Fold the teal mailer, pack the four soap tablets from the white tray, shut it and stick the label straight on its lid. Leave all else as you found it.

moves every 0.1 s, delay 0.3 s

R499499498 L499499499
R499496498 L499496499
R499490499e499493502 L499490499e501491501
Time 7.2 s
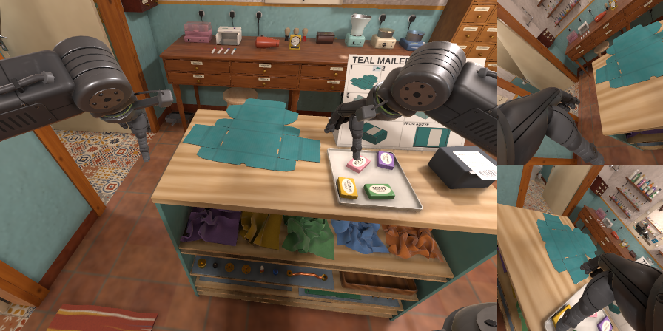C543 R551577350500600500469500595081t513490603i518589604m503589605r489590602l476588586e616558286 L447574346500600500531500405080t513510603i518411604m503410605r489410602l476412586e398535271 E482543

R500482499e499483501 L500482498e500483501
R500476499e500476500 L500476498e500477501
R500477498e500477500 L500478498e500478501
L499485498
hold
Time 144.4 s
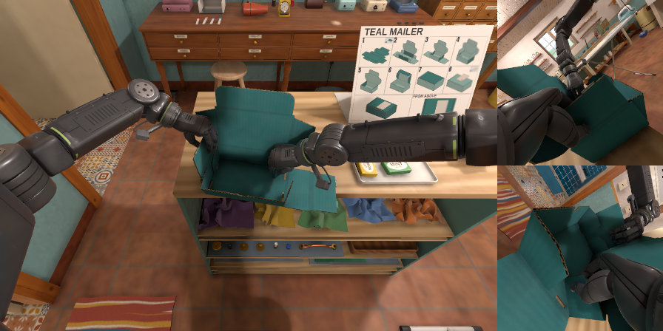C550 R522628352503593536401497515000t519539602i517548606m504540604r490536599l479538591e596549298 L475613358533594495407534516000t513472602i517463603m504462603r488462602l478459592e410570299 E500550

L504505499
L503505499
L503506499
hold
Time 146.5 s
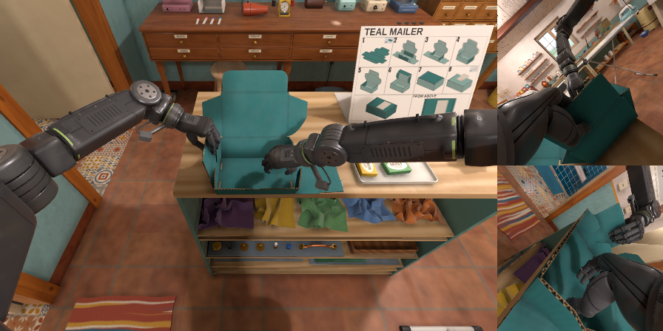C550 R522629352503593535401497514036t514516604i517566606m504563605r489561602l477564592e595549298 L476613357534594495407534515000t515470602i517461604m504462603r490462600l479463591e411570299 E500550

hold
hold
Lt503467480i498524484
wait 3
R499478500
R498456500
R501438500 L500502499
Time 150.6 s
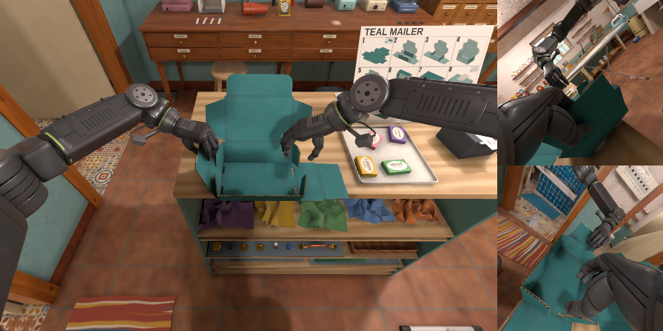C550 R531605345495600501402495517042t512512604i517567605m503566605r489567602l477568591e605545289 L474613352533594492408534521000t514471602i517461603m504463603r488451605l475452593e407571297 E500550

hold
hold
R508503504499511499500t500495500i500505500m500506500r500505500l500503501 L500500498
R517507510498521497500
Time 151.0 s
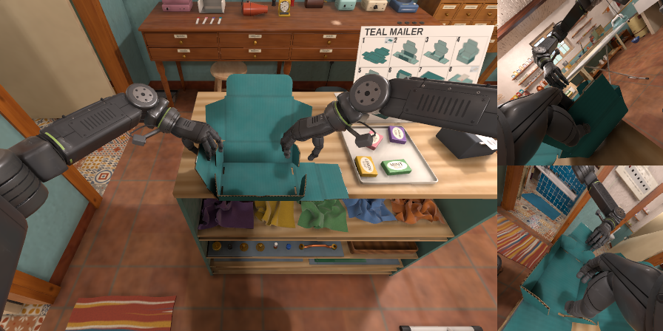C550 R531605345495600501402495517042t512512604i517567605m503566605r489567602l477568591e605545289 L474613352533594492408534521000t514471602i517461603m504463603r486436606l476433593e407571297 E500550

R524510515497531496500m500504500
R527511517496534495500l500502500e501484496 L500500499
R528512518496536495500 L500500499
R529512518496536495500 L500501499
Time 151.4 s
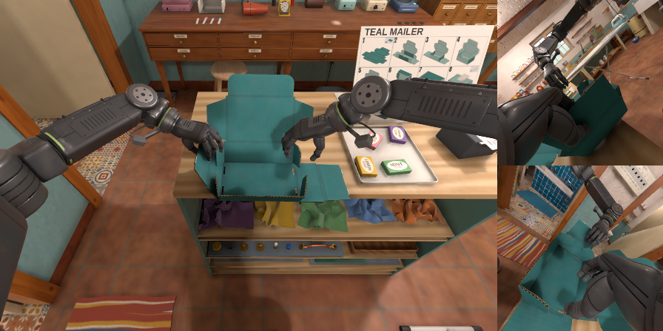C550 R533606346496600500403496524049t512509604i517571605m503571605r489570602l477571592e606544289 L474614352533594492408534521000t514471603i517461603m504463603r486435606l476431592e407571297 E500550

R529512519496536495500e498492500
R529512519496536495500e499500501
R529512519497537495500e500508502
R529512519497537495500e498509504 L500500499
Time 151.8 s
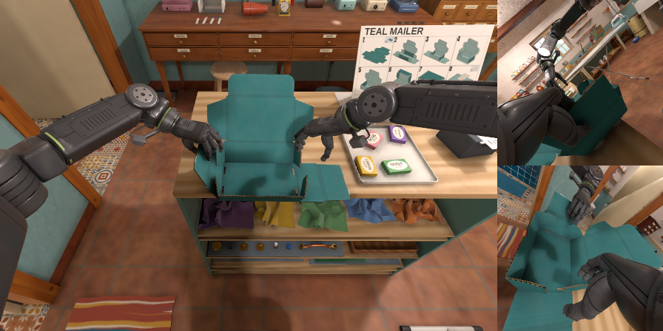C550 R542609351500600496418502558052t512507604i517572605m503571605r489572602l477574592e606539288 L474613352533594492408534521000t514471603i517461603m504463603r486435606l476431592e407571297 E500550

R528512519497537495500 L500501499
R527512518497535495500
R520508513498526496500
R512504507499516497500
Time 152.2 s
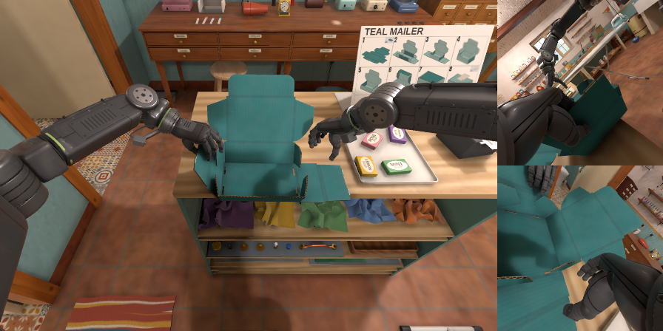C550 R551613357502600491446509584052t512507604i517572605m503571605r489572602l477574592e606540288 L474614352533594492408534521000t514471603i517461603m504463603r486435606l476431592e407571297 E500550

hold
hold
hold
hold
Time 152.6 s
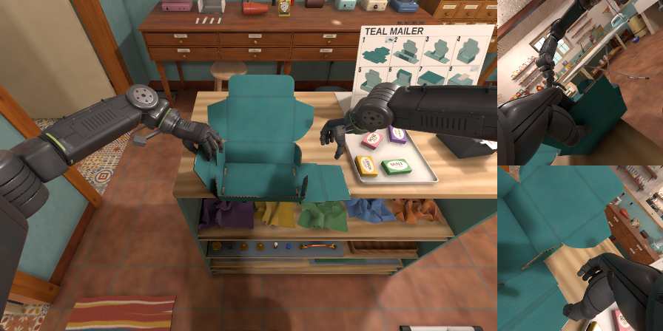C550 R557616362503599487474513596052t512507604i517572605m503571605r489572602l477574592e605541289 L474614352533594492408534521000t514471603i517461603m504463603r486435606l476431592e408571297 E500550

R501511498500501500500
R503523496500503500500e500518503
R504533495500504500500e501524502
R505537495500505500500e499525504
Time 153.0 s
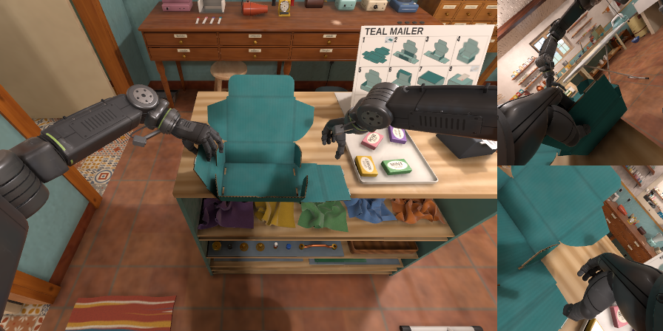C550 R558616362503599487476514596052t512507604i517572605m503571605r489572602l477574592e604540290 L474614352533594492408534521000t514471603i517461603m504463603r486435606l476431592e408571297 E500550

R504535495e497519504
R502531494e497517504
R500521489e501512500
R499511483e504505496
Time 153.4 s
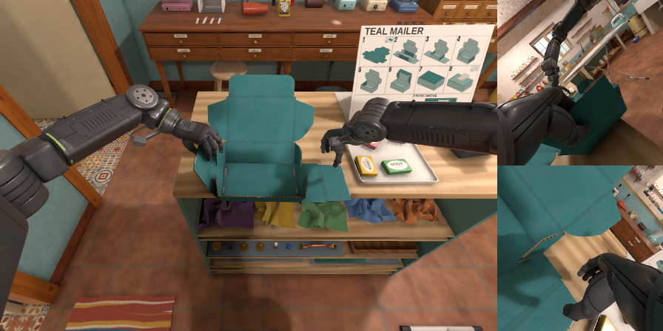C550 R559626361503599486480514597052t512507604i517572605m503571605r489572602l477574592e605546290 L474614352533594492408534521000t514471603i517461603m504463603r486435606l476431592e407571297 E500550

R500504478
R500503475
R500503480i501497500
R500499488i501496500
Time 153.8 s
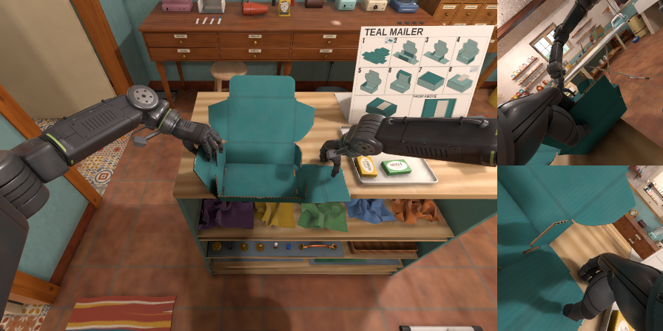C550 R559632358502599487481513597053t512507604i517574605m503572605r489572602l477574592e605550290 L474615352533594492408534521000t514471603i517461603m504463603r486435606l476431592e408571297 E500550

R499481497i501495500
R498462503i501495500
R498460505i500499500
R499472503
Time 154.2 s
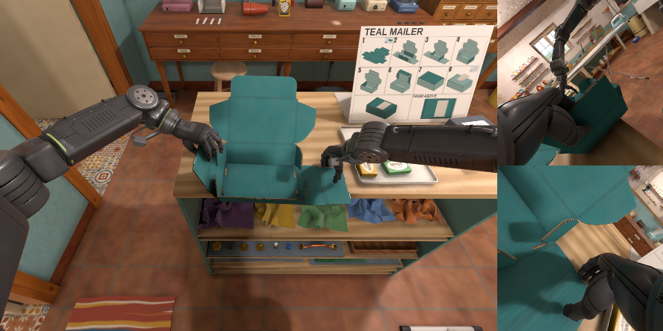C550 R559632353503599487482513597053t512507604i518573605m503572605r489572602l477574592e608550287 L474614352533594492408534521000t514471603i517461603m504463603r486435606l476431592e408571297 E500550

Ri499502500
hold
hold
hold
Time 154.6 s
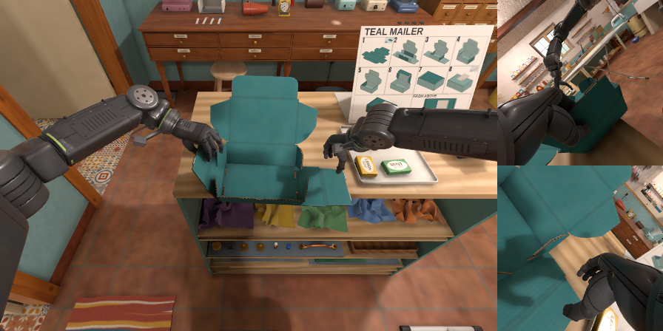C550 R559622355503599487481514597051t512507604i518570605m503572605r489572602l477574592e609545286 L474614352533594492408534521000t514471603i517462603m504463603r486435606l476431592e408571297 E500550

hold
hold
R499499498
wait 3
R488485491502490501500t500498500i500502500m500502500r500503500l500502499
R475472483505480502500t500492500i500508500m500508500r500508500l500507497e505489493
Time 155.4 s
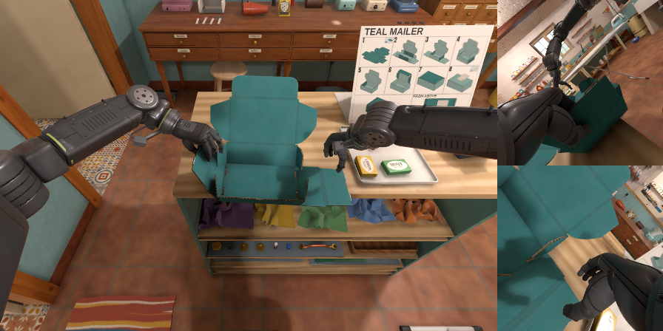C550 R559621355503599486481514597052t512507604i517572605m503572605r489572602l477574592e609545286 L474614352533594492408534521000t514471603i517462603m504463603r486435606l476431592e408571297 E500550

R464460476507471503500t500490500i500509500m500509500r500509500l500508497e506483490
R458458474507468503500e504482492
R450470480506465503500r500503500
R440484488504464503500
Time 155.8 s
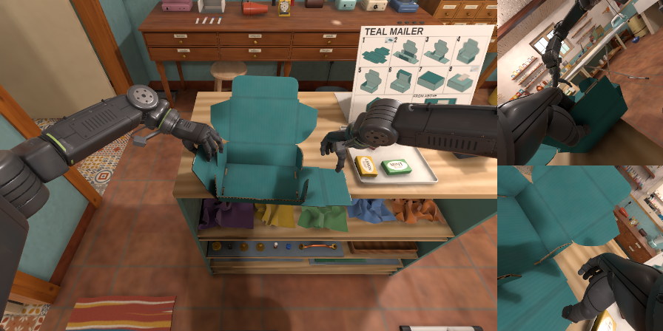C550 R555617352503599489471511595062t512503604i517577605m503577605r489577602l477578590e610544285 L474614352533594492408534521000t514471603i517462603m504463603r486435606l476431592e408571297 E500550

R432497494503462503500
R431505498503464503500
R442518501502473502500e466512532 L500500499
R457530503e468515528 L500500498
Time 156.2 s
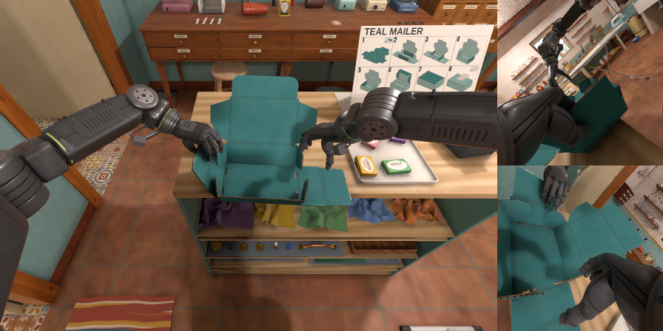C550 R540608347503600496439505579071t512497604i517581605m503581605r489582602l477582589e609539285 L474614352533594492408534521000t514471603i517462603m504463603r486435606l476431592e407571297 E500550

R470540505e471520524 L500501498
R478543505501497501500e474522520
R485534504
hold
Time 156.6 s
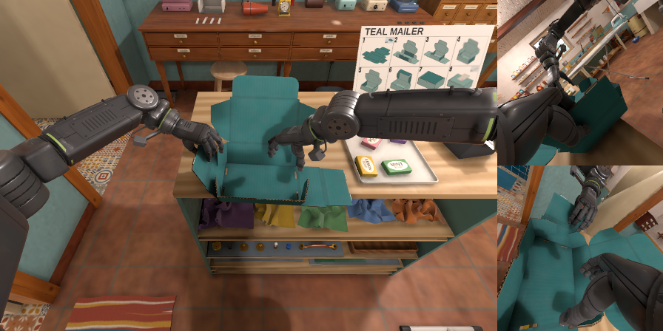C550 R523614348502600499420503559071t512497604i517581605m503581605r489582602l477582589e600542294 L474614352533594492408534521000t514471603i517462603m504463603r486435606l476431592e408571297 E500550

hold
R499503499
hold
hold
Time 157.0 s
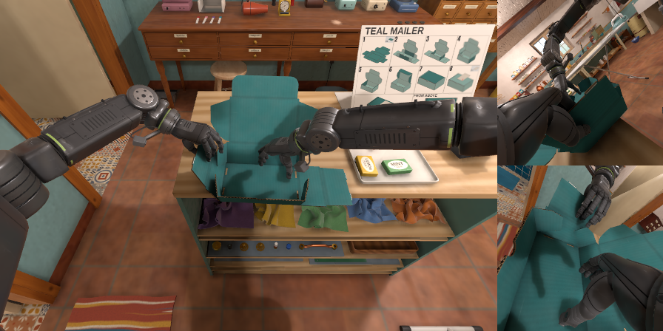C550 R518623349502600499419502558071t512497604i517581605m503581605r489582602l477582589e593547299 L474614352533594492408534521000t514471603i517462603m504463603r486435606l476431592e408571297 E500550

hold
R500514499
R500528499
R500532498
R500526499
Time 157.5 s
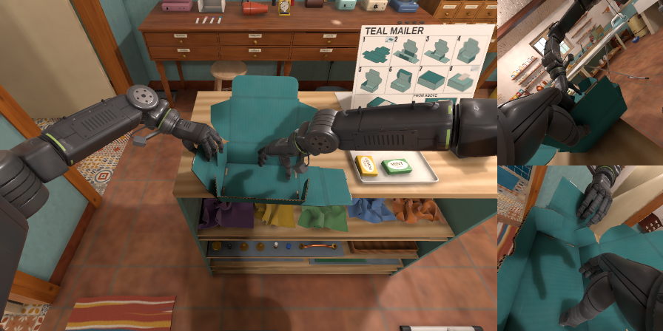C550 R518624349501600499419502558071t512497604i517581605m503581605r489582602l477582589e593547299 L474614352533594492408534521000t514471603i517462603m504463603r486435606l476431592e408571297 E500550

R501515498
R501508498
Rm500502501
hold
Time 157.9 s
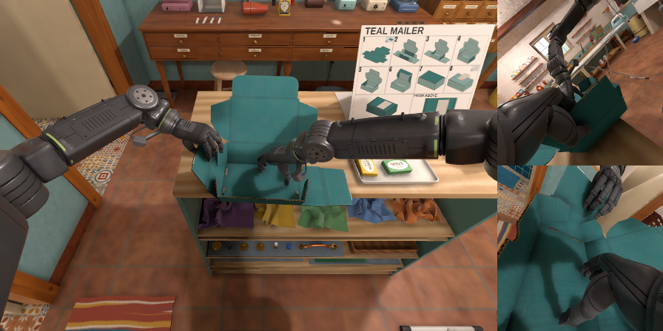C550 R518632349501600499419502558071t512497604i517581605m503581605r489582602l477582589e591552300 L474614352533594492408534521000t514471603i517462603m504463603r486435606l476431592e408571297 E500550

Rm500502502
hold
Lt501472486i498518488m501506496
Rm500502502 Lt500490497i499507497m500502499
Rt500501500 Lt500501500i500499500m500499500r500499500l500499500
Rm500503503 Li500499500r500498500l500498500
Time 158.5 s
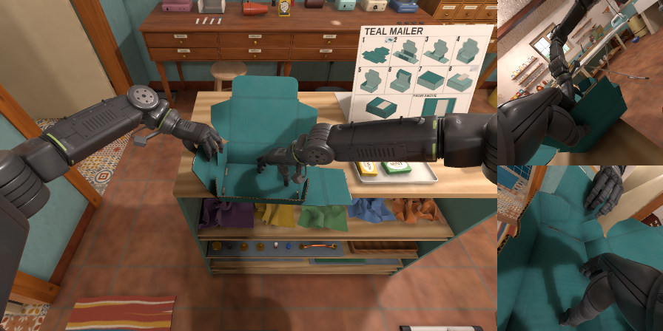C550 R518632350500600501419500558071t512497604i517581605m503580604r489582602l477582589e592553301 L474614352533594492408534521000t513471603i517462603m504463603r486435606l476431592e408571298 E500550

Lt500501500i501498500m500498500r500497499l500497500
Rt500501501 Lt500501500i501498500m500497500r500497499l500497500
Rm500504502 Lt500504500i501492501m500493501r501498499l501497500
Lt500505500i501490501m500488501r502506499l501500500
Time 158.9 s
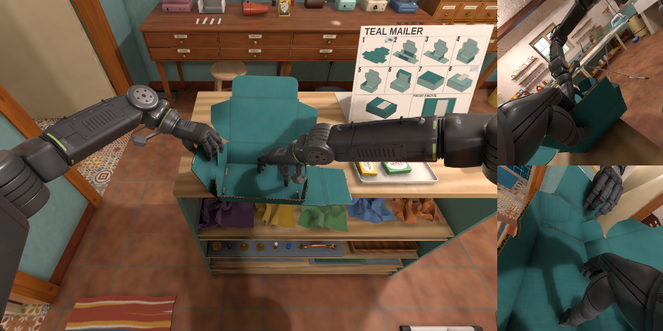C550 R518632350500600501419499558071t512497604i517581605m503580604r489582602l477582589e592553301 L474614352533594492408534521001t513474603i517460603m503462603r486434606l476430592e408571298 E500550

Li500491501m500489501r502511498
Rt500500499m500505501 Lt499501501m500493501r502512498l501502500
Li500497501m500497501r501508498l501503500
Rt500499499 Ll501503500
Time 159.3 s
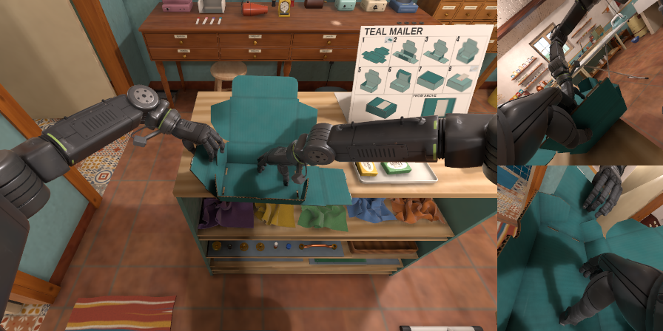C550 R518632350500600501419499558070t512498605i517581605m504580605r489582602l477582589e592553301 L474614352533594492408534521012t513478604i518453604m503454604r488433605l476427592e408571298 E500550

Ll500504500
Lr500501500l500504500
Rm499505502 Ll500504500
Rm499506502 Lt500499500l500504500
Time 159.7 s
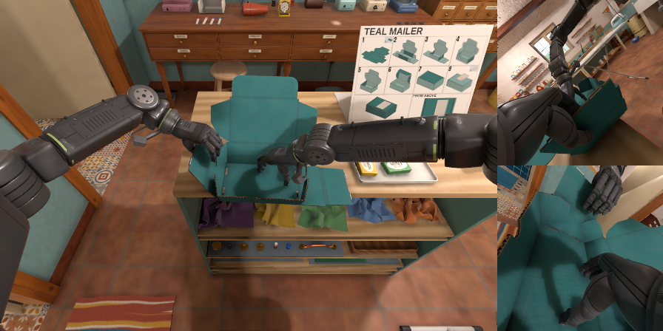C550 R518632350500600501419499558071t512497604i517581605m504581605r489582602l477582589e592553301 L474614352533594492408534521020t513480605i518447605m503447605r489445602l477431592e408571298 E500550

Ll500504500
Ll500505500
Ll500505500
Lt500498500l500505500
Rm500507501 Ll500504500
hold
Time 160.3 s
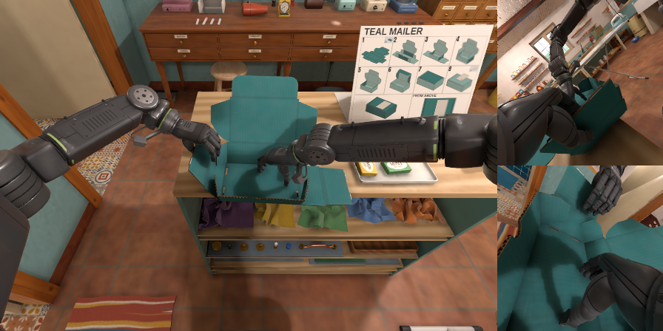C550 R518632350499600501419499558071t512497604i517581605m503581606r489582602l477582589e592553301 L474614352533594492408534521020t513480605i518447605m503447605r489446602l477439592e408571298 E500550

hold
hold
Rm499507500 Lt499499499
L500501501
Rm499508500
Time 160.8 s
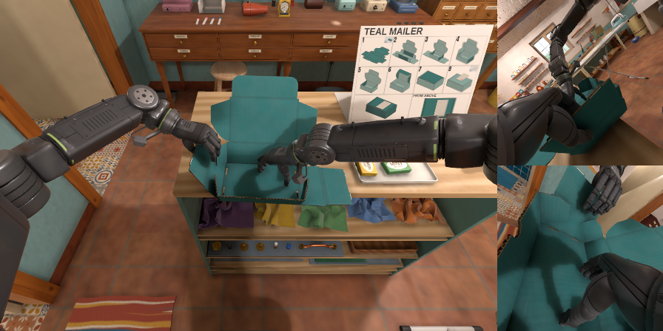C550 R518632350499600501419499558072t512497604i517581605m504581605r489582602l477582589e592553301 L474614352533594492408534521019t513478605i518447605m503447605r489446602l476444592e408571298 E500550

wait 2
Rt500501500m499507501 L506499498500496500500t499500500
Rt500501501 L511498495500491500500t500501500
L515496492500487500500
L515496490500486500500e483496489
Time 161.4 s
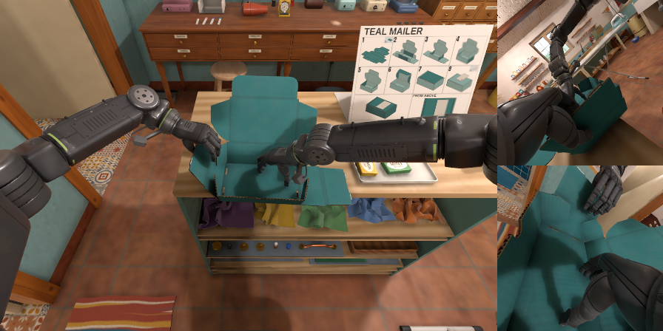C550 R518632350500600501419499558072t512497604i517581605m503581605r489582602l477582589e592553301 L474614353533594492408534521018t512478604i518447605m503447605r489446602l476444592e408571298 E500550

L514496492500489499500t501499500e488496492
Rt501500500 L512497494
Rm500508502 Lt501498500
L505499499500499500500t501497500
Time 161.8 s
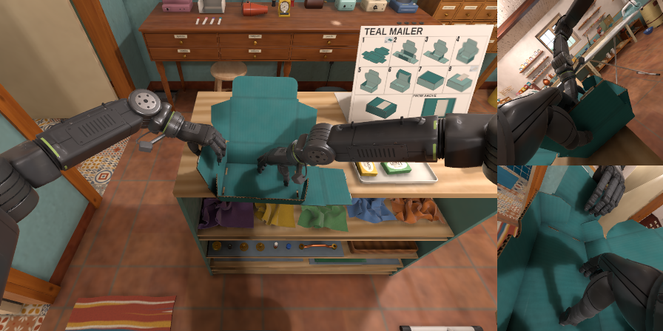C550 R518632350500600501419499558071t512497605i517581605m503581605r489582602l477582589e592553301 L478614351533594496406534510020t512480604i518447605m503447605r489446602l476444592e405571296 E500550

L502500500
hold
hold
Lt501499500i500506500m500506500
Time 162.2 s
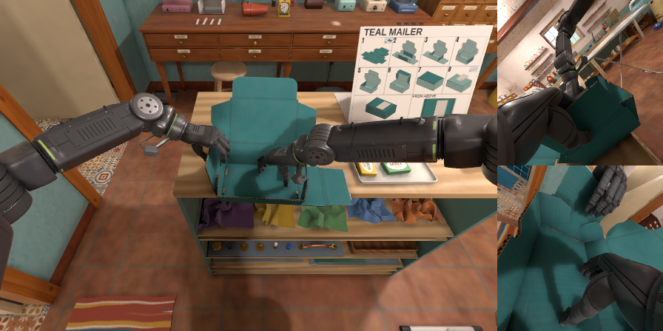C550 R518632350500600501419499558071t513497605i517581605m504581605r489582602l477582589e592553301 L481613350534594498406534506020t512480604i518447605m503447605r489446602l476444592e403571295 E500550

Rm499509501 Li499519492m501517490
Lt502491500i499517493m501517490
Lt503483499i500511494m501515489
Li500506495m500510490
Rm499509500 Li499506494m501512487
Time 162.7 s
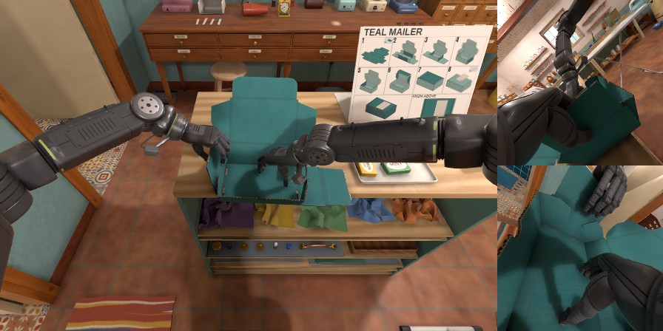C550 R518632350500600501419499558071t513497605i517581605m504581606r489582602l477582589e592553301 L481613350534594498406534506012t512479604i517455604m504455603r489446602l476444592e403571295 E500550

Lt502486497i499507493m501513486
Li499508492m502512486
Li499507493m502512486
R500507499t500500499 Li500505495
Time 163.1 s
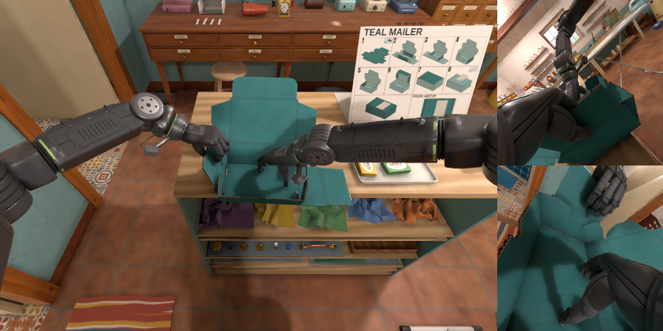C550 R518632350500600501419499558071t513497605i517581605m503581606r489582602l477582589e592553301 L481613350534594498406534506000t513477606i517465597m504465594r489446602l476444592e403571295 E500550

Lt502482496i500504497
hold
hold
Rt500500501
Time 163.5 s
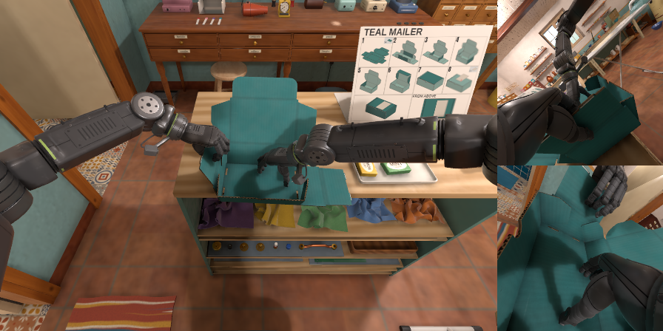C550 R518632350500600501419499558071t513497604i517581605m503581605r489582602l477582589e592553301 L481613350534594498406534506000t513479607i517469593m505468592r489446602l476444592e403571295 E500550

hold
L503500500
Rm499510501 L505500499
L506501499
hold
L503503500
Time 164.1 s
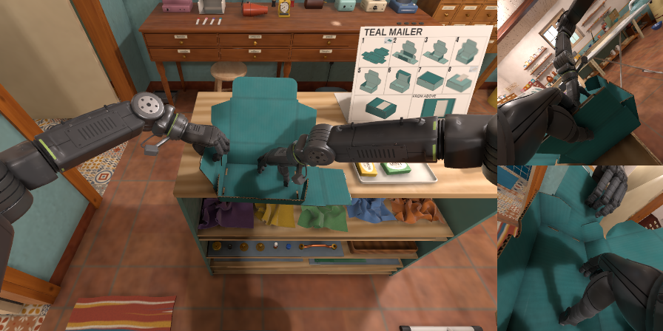C550 R518632350500600501419499558071t513497605i517581605m503581605r489582602l477582589e592553301 L481613350534594498406534506000t513479607i517469593m505468592r489446602l476444592e403571295 E500550

Rt500500499 L502504500
Rm499510500
hold
hold
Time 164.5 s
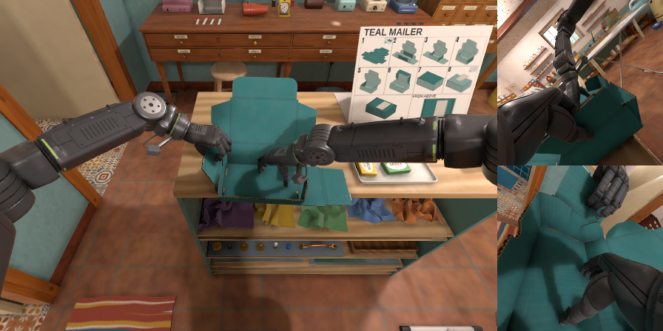C550 R518632350500600501419499558071t513497605i517581605m503581605r489582602l477582589e592553301 L482613350534594498406534506000t513480607i517469593m505468591r489446602l476444592e404571295 E500550

hold
R500485499t500505501i500496501m500502501r500497500l500499501 L501505500
R501465499t500511501i500490501m500493501r500491500l500494502
R506449498t500514500i500488500m500489500r500488500l500489503e510470493 L501506500
R512444495t500511500i500490500r500488500l500488501
R516446491t500510500i500490500m500490500r500488500l499490500
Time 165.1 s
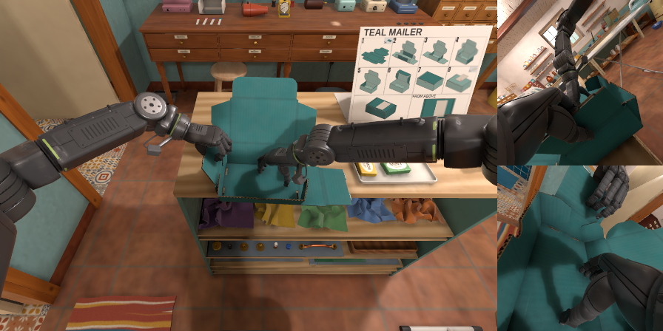C550 R518632351500600501419499558071t513498604i517581605m503582605r489582602l477582589e592553301 L482613350534594498406534506000t513480607i517469593m505468591r489446602l476444592e404571296 E500550

R519451491499498500500t500509500i500490500m500488500r500490500 L500499497
R521463495500493501500t500502500i500494500m500488500r500495500l500499499
R523477500500486502500t500503500i500496500m500494500r500497500l500497500
R524486503501480503500t500507499i500494499m500498499l500497500
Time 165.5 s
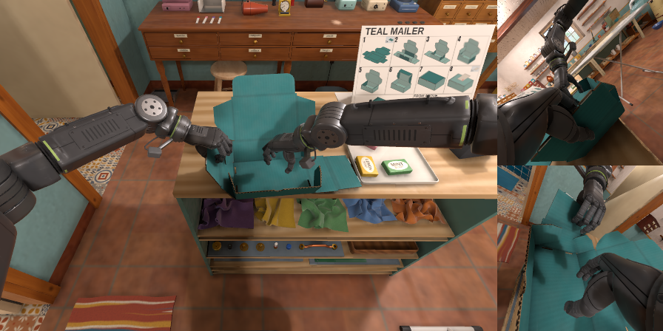C550 R521617349501600500419501558043t513513605i517566606m503571606r489566602l477566592e597544297 L483615349534594498406534506000t514480607i517469593m505469590r489446602l476444592e404571294 E500550

R524492504501477504500t502527492i500485496m500494498
R524493503502476504500t500501500i501500500m500499500
R523495504501476504500i500506501
R518499509495481503500
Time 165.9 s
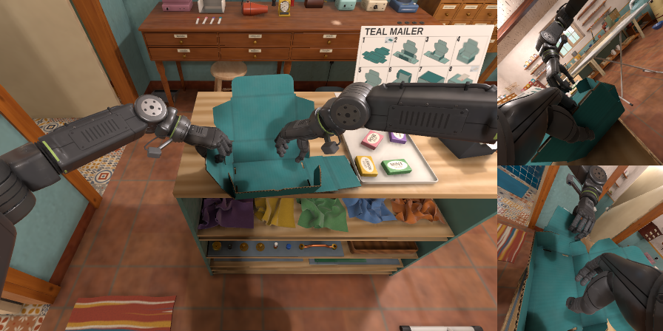C550 R527608348500600500413500549027t513519604i517558605m503560605r489560602l477562592e603543292 L483614349534594498406534506000t514480607i517469593m505469590r489446602l476444592e404571294 E500550

R511504515487486502500e477513521
R505508520481490501500
R501510522478492500500 L500500499
R500511523478492500500
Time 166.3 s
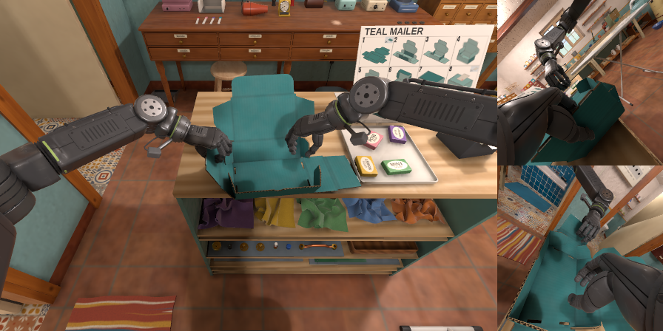C550 R534606350496600500404496527024t513522604i517558605m503559605r489559602l477561592e605549290 L483615349534594498406534506000t514480607i517469593m505469590r489446602l476444592e404571294 E500550

R499514520479493500500
R499529510484495500500
R499544499
R499541493
